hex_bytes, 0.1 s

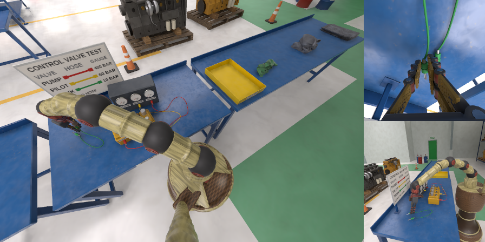R -723 760 382, -25 96 10, -36 0 -93, 15. Base. Camera 823, 1 87 50, 100 -1 0

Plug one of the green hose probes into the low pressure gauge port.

7F57F97E9800800800FFC800800800
